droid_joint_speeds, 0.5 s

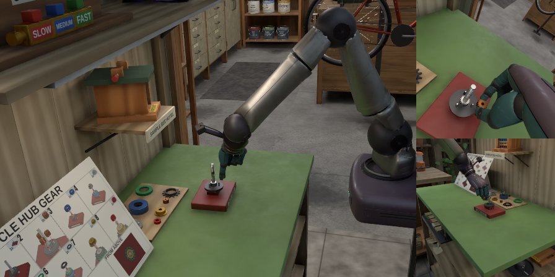R joints -24 28 -2 106 131 -54 -39, 530 56 94, 24 4 -97, 15 -99 0, 4, tips 15 32 125, 16 58 126, 6 45 64, -10 43 57, -22 41 52. Torso joints 672. Base. Camera 157 1264 770, 30 -87 -40, -95 -29 -7

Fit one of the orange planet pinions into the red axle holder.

[0.01, 0.02, 0.00, -0.02, 0.00, 0.01, -0.01, 1.00, 0.000, 0.000, 0.000, 0.000, 0.000, 0.000, 0.000, 0.000, 0.002, 0.000, -0.002, 0.006, -0.001, 0.000, 0.004, 0.000, 0.000, 0.000, 0.000]
